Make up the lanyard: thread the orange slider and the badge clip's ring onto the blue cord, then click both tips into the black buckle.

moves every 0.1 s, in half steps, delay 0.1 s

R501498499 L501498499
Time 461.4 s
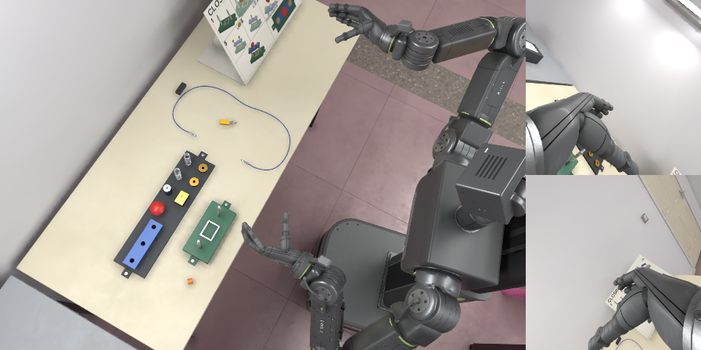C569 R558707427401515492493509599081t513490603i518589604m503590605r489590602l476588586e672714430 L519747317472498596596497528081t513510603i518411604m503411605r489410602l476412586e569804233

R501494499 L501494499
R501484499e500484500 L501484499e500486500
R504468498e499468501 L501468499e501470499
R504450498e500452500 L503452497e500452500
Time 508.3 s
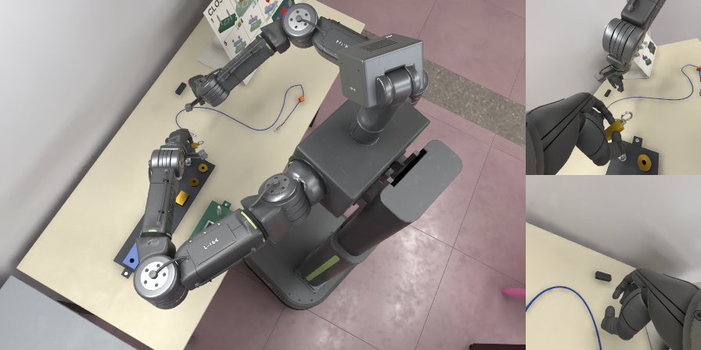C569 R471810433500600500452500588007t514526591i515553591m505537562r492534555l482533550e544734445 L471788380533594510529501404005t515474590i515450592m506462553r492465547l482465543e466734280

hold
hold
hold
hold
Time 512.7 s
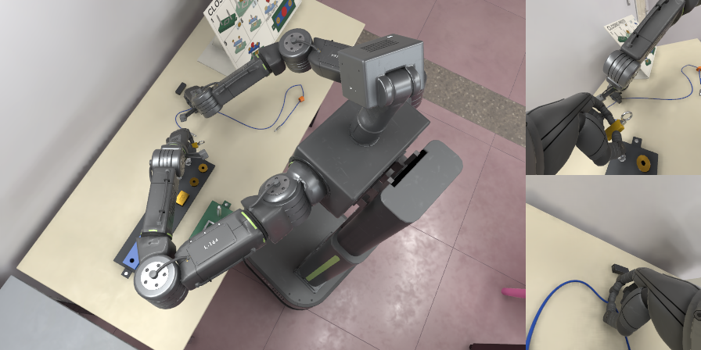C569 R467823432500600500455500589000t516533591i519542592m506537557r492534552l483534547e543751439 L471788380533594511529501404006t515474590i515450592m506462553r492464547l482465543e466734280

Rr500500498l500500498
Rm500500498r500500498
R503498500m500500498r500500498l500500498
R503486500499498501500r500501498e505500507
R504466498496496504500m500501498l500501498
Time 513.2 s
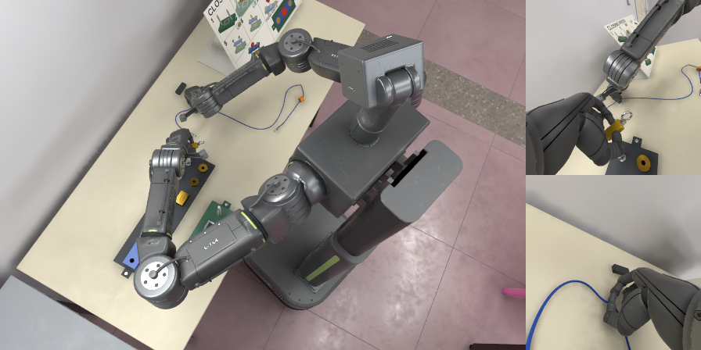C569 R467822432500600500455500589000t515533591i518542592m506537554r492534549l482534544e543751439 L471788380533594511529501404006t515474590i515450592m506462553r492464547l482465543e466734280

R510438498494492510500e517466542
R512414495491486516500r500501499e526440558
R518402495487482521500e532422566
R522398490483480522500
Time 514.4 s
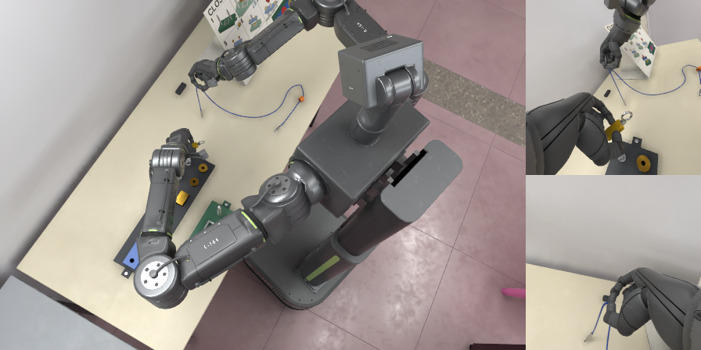C569 R473783427473593476433500575000t515533591i518542592m506538553r492536547l482535543e563730463 L471788380533594511529501404006t515474590i515450592m506462553r492464547l482465543e465733280

Lt501495499
hold
hold
hold
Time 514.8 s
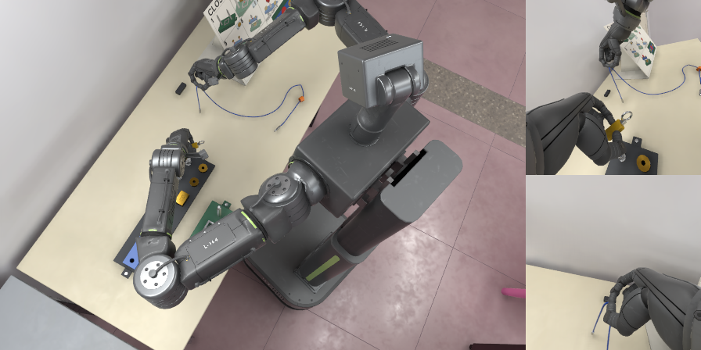C569 R473782427473593475433500574000t515533591i518542592m506538553r492536547l482535543e563730463 L471788380533594511529501404006t515474590i515450592m506462553r492464547l482465543e465733280

hold
hold
hold
B500499501
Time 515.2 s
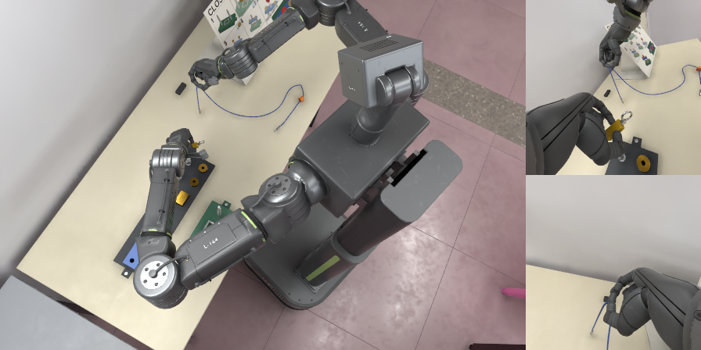C569 R473782427473593475433500574000t515533591i518542592m506538553r492536547l482535543e563730463 L471788380533594511529501404006t515474591i515450592m506462553r492464547l482465543e465733280

B498492504
B494478511
B490463519
B488452524
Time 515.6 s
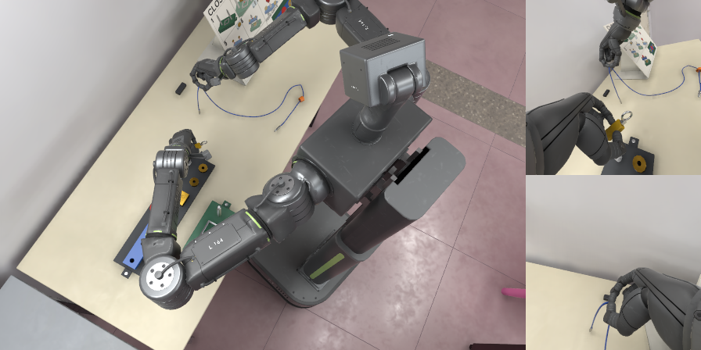C569 R477783428474593474431500572000t515533591i518542592m506538553r492536547l482535543e568730467 L477789381533594512532501405006t515474591i515450592m506462553r492464547l482465543e475733281

B486447527
B486446527
B487451525
B490461520
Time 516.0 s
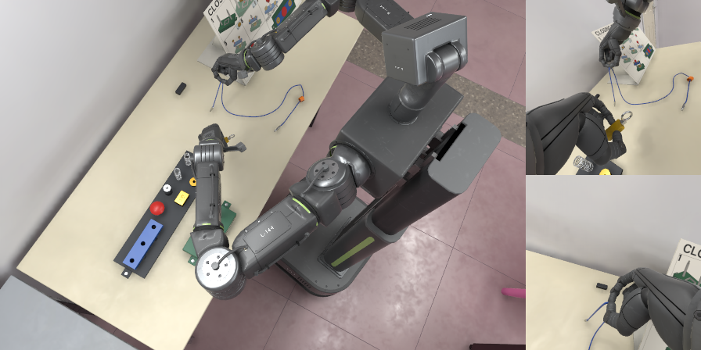C569 R491782432475593472426500567000t515533591i518542592m506538553r492536547l482535543e576730476 L494788385531594514538501408006t515474591i515450592m506462553r492464547l482465543e495733284

B494474514
B497489506
hold
hold
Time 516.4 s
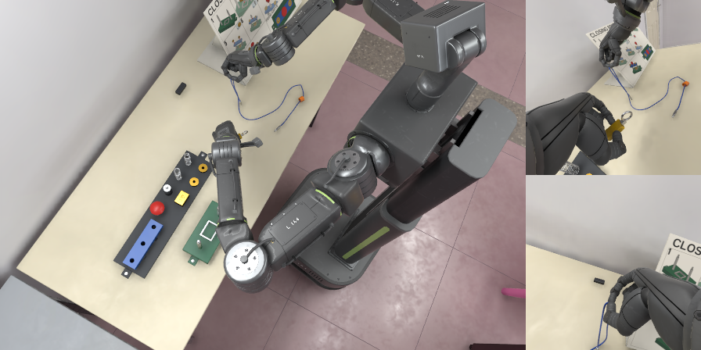C569 R497782435476593471423500564000t515533591i518542592m506538553r492536547l482535543e581730482 L502788388531594515542500409006t515474591i515450592m506462553r492464547l482465543e509733287

hold
hold
hold
hold
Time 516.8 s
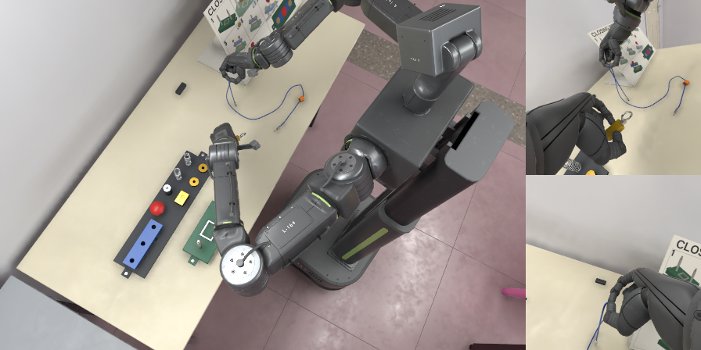C569 R496782434476593471423500564000t515533591i518542592m506538553r492536547l482535543e581730481 L501788387531594515542501409006t515474591i515450592m506462553r492464547l482465543e509733287

hold
hold
hold
hold
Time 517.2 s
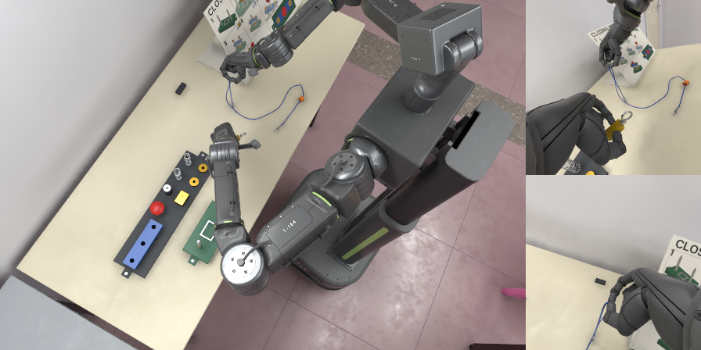C569 R496782433476593471423500564000t515533591i518542592m506538553r492536547l482535543e581730481 L501788387531594515542501409006t515474591i515450592m506462553r492464547l482465543e509733287

hold
hold
hold
hold
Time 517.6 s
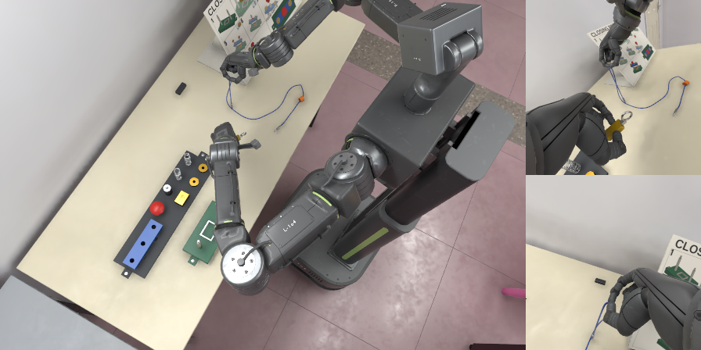C569 R496782434476593471423500564000t515533591i518542592m506538553r492536547l482535543e581730481 L501788387531594515542501409006t515474591i515450592m506462553r492464547l482465543e509733287

hold
hold
hold
hold
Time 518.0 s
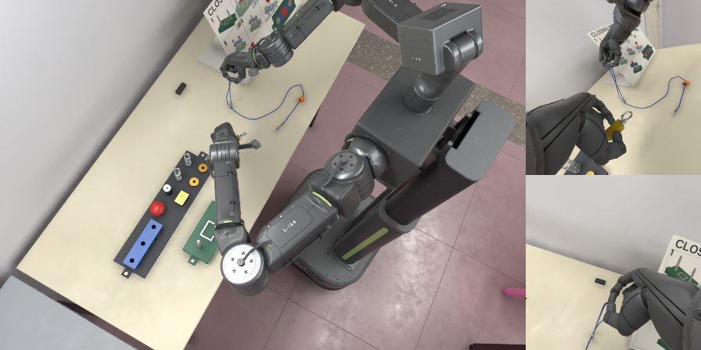C569 R496782433476593471423500564000t515533591i518542592m506538553r492536547l482535543e581730481 L501788387531594515542501409006t515474591i515450592m506462553r492464547l482465543e509733287

hold
Lt501495498i501505498
hold
hold
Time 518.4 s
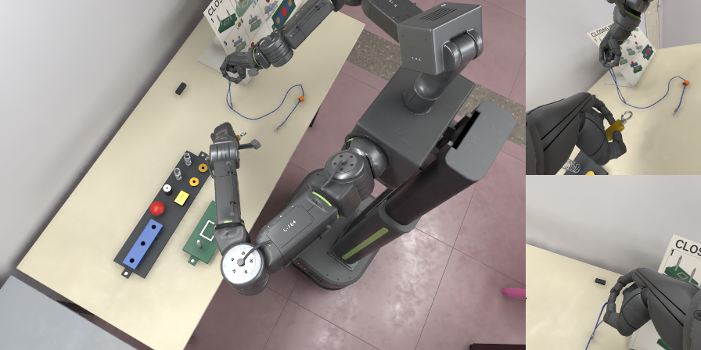C569 R496782434476593471423500564000t515533591i518542592m506538553r492536547l482535543e581730481 L501788387531594515542501409006t516474591i516450592m506462553r492464547l482465543e509733287

hold
hold
hold
hold
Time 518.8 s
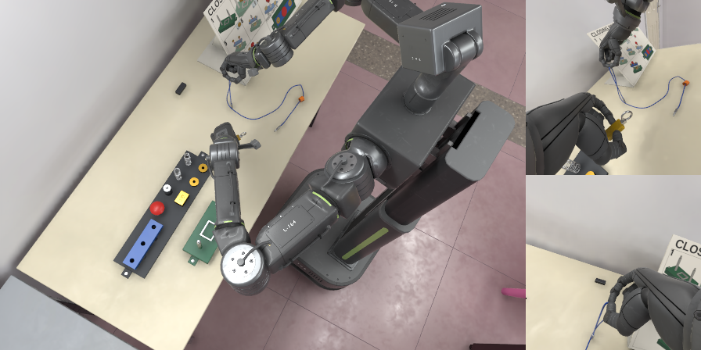C569 R496782434476593471423500564000t515533591i518542592m506538553r492536547l482535543e581730481 L501788387531594515542501409006t516474590i516450592m506462553r492464547l482465543e509733287

hold
hold
hold
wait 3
R503494500499498501500 L502500504503496505500
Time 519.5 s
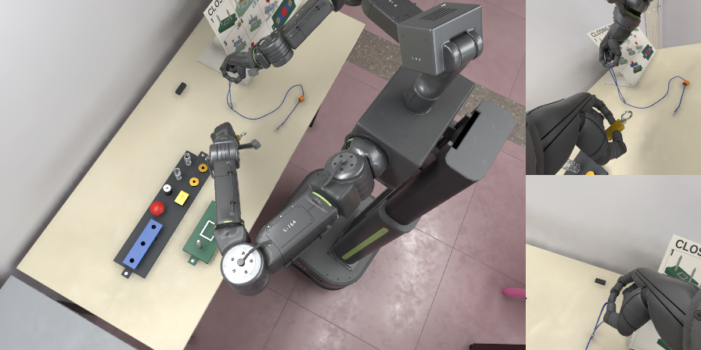C569 R496782433476593471423500564000t515533591i518542592m506538553r492536547l482535543e581730481 L501788387531594515542501409006t516474590i516450592m506462553r492464547l482465543e509733287

R503490500497496503500 L500502508508490512500
R504478498495492503500 L498504517516482525500
R505468497490488505500 L496504523522476533500
R508454494486484506500 L499506528526474540500
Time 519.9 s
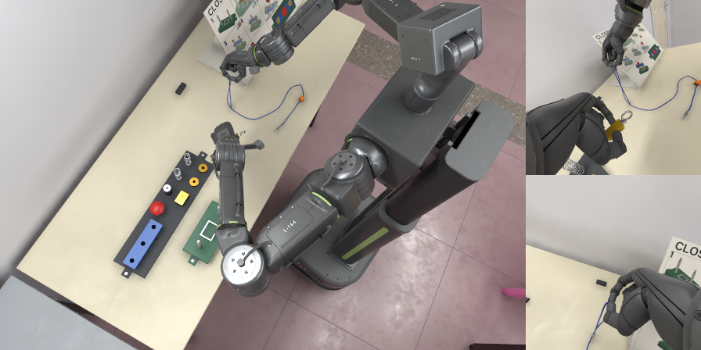C569 R496780433476592468421501561000t515533591i518542592m506538553r492536547l482535543e582729483 L499789389518595524549512414006t516474590i516450592m506462553r492464547l482465543e509734286

R509442492482480511500 L499506531529472542500
R511430491481476512500 L498506533531470544500
R511422488478472513500 L496506537531470544500
R512420484477470514500e531474519 L495510536531470544500
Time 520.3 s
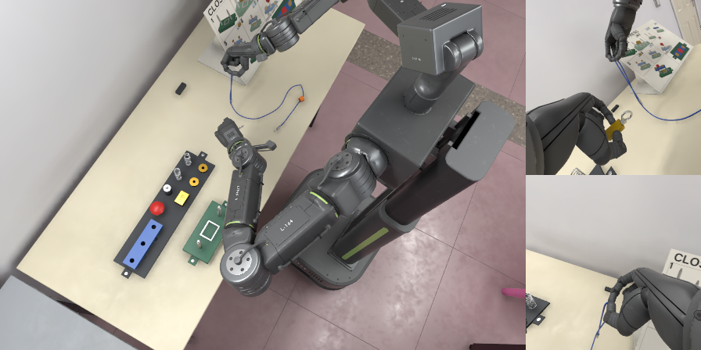C569 R497769431476586455413502550000t515533591i518542592m506538553r492536547l482535543e588727487 L497791395490591539556538426006t516474590i516450592m506462553r492464547l482465543e509740288

R513420482477472514500 L495514539532470545500
R512428484479476511500 L495520539532468545500
R513438485484480509500 L495526539530468545500e509610559
R512452487486484506500 L494530540530468545500e515610567
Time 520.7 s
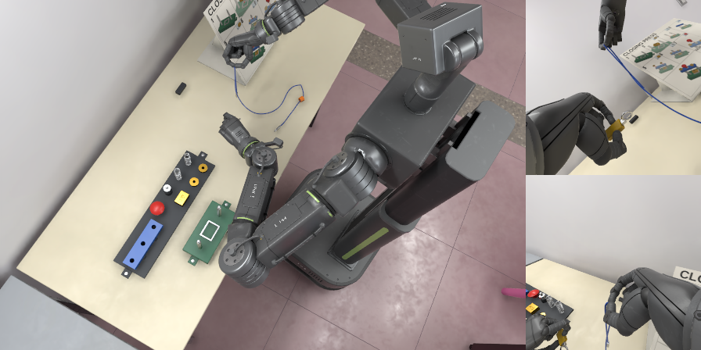C569 R499757428478579443407501538000t515533591i518542592m506538553r492536547l482535543e592724489 L495793401463579549555561443006t516474590i516450592m506462553r492464547l482465543e509752294

R509462490489488506500 L495534541530468545500e525612574
R507476493 L497536548529470542500e544618577
R505484494496496502500 L499538552526472540500e560618577
L500532554517480529500e562598569
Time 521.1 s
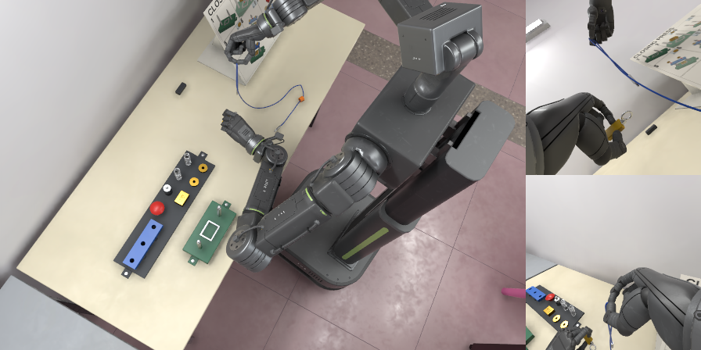C569 R500751426479575437405500532000t515533591i518542592m506538553r492536547l482535543e594722490 L493799409437557552545582465006t516474590i516450592m506462553r492464547l482465543e512771305

R503496497499498501500 L503524551509488516500e554572556
L504514544e539548543
L503510535e526532531
L503506521e515518519
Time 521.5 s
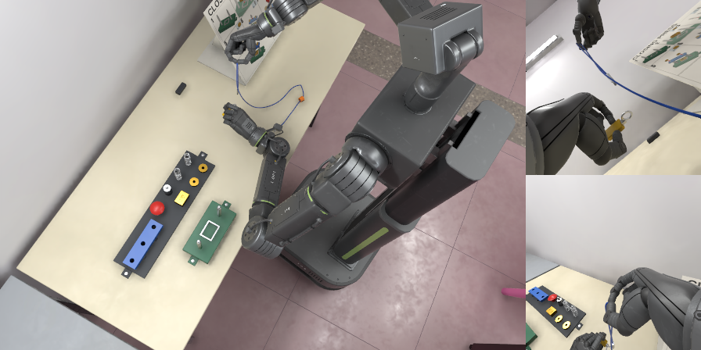C569 R500750426479574436405500531000t515533591i518542592m506538553r492536547l482535543e594722490 L493803418428547550539588473006t516474590i516450592m506462553r492464547l482465543e523787317

L502502510
hold
hold
hold
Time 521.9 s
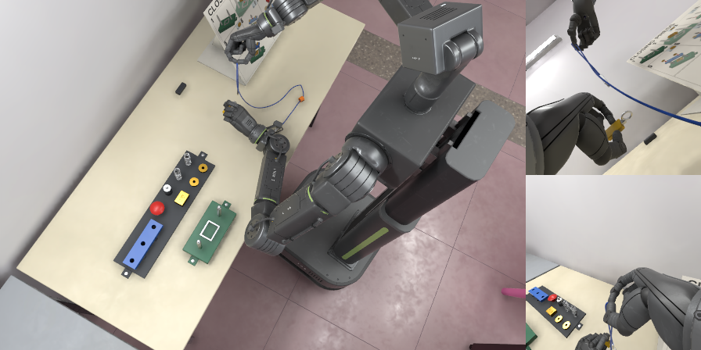C569 R500750426479574436405500531000t515533591i518542592m506538553r492536547l482535543e594722490 L493803420428547550539588473006t516474590i516450592m506462553r492464547l482465543e524788318

hold
hold
L500498497
hold
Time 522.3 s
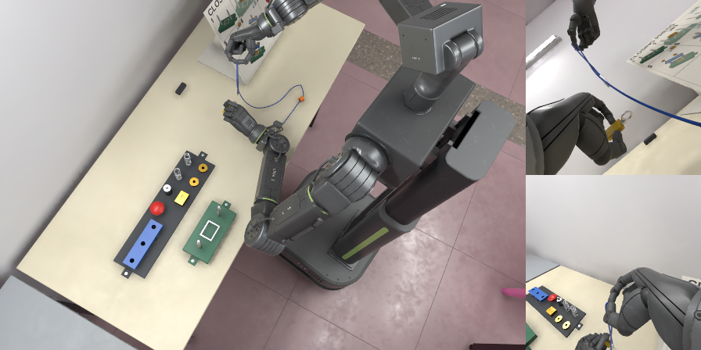C569 R500751426479574436405500531000t515533591i518542592m506538553r492536547l482535543e594722490 L493803420428547550539588473006t516474590i516450592m506462553r492464547l482465543e524787317

hold
hold
hold
R503506497 L506500500
R503512497 L508500500
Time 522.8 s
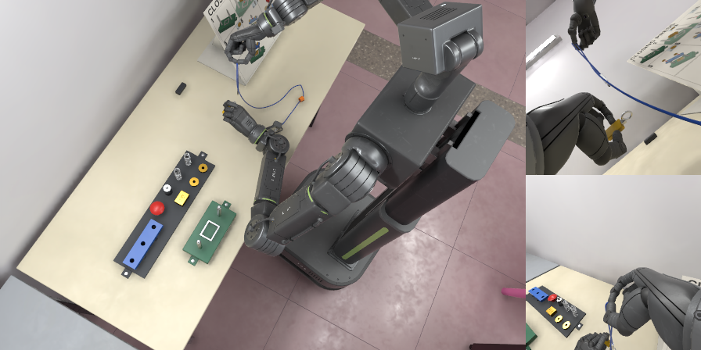C569 R500751426479574436405500531000t515533591i518542592m506538553r492536547l482535543e594722490 L493803419428547550539588473006t516474590i516450592m506462553r492464547l482465543e524787317

R503518497 L511500502
R503518500 L511498502
R503520500 L511498502
R503520500 L510498501
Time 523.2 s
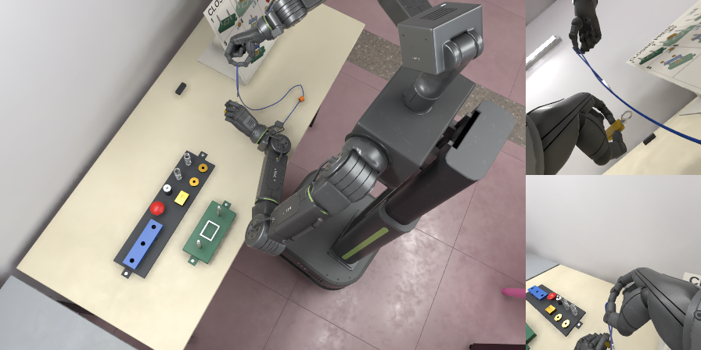C569 R500754426479574436405500531000t515533591i518542592m506538553r492536547l482535543e593724490 L494803420428547550539588473006t516474590i516450592m506462553r492464547l482465543e524788318

R501520499 L508498500
R501518499
R501518499
R503518500
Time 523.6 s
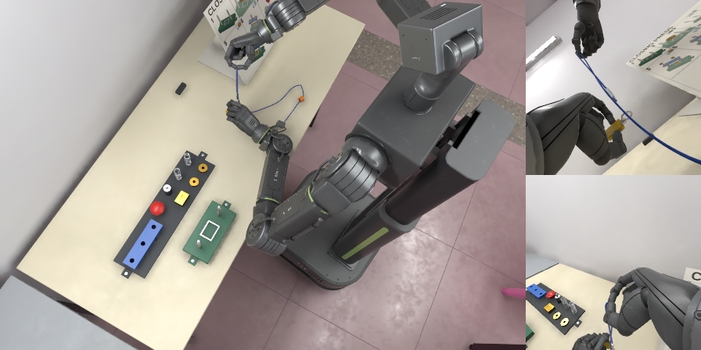C569 R500757426479574436405500531000t515533591i518542592m506538553r492536547l482535543e593727490 L495803420428547551539588473006t516474590i516450592m506462553r492464547l482465543e525788318

R503518500
R503516500
hold
hold
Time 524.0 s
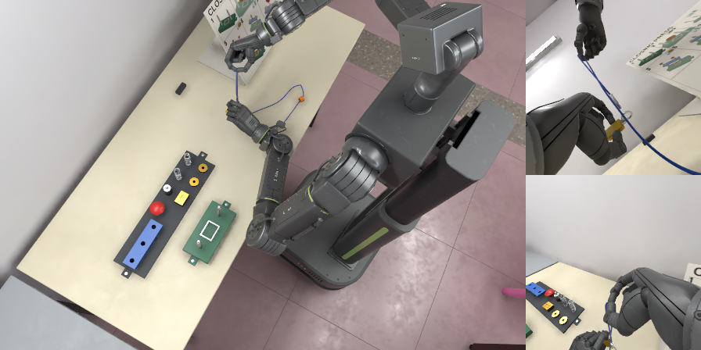C569 R500760426479574436405500531000t515533591i518542592m506538553r492536547l482535543e594728490 L495803420428547551539588473006t516474590i516450592m506462553r492464547l482465543e525788318

hold
R501500499
hold
hold
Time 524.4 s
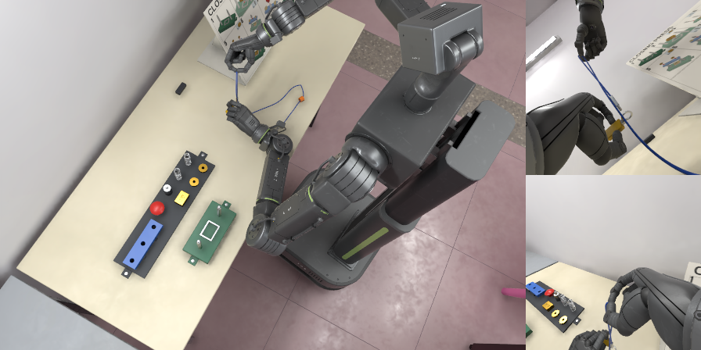C569 R500761426479574436405500531000t515533591i518542592m506538553r492536547l482535543e593729490 L495803420428547550539588473006t516474590i516450592m506462553r492464547l482465543e525788318

hold
hold
hold
hold
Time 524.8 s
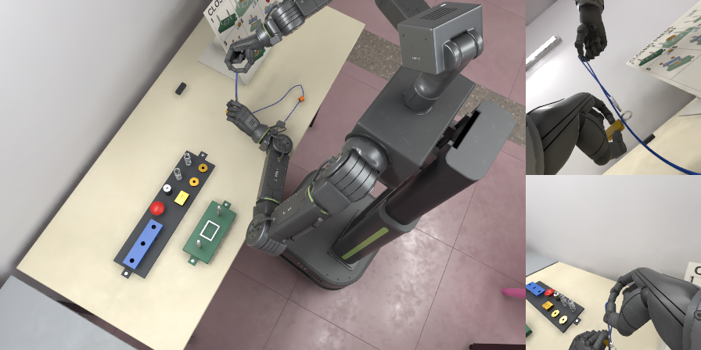C569 R500761426479574436405500531000t515533591i518542592m506538553r492536547l482535543e593729490 L495803420428547550539588473006t516474590i516450592m506462553r492464547l482465543e525788318

hold
hold
hold
hold
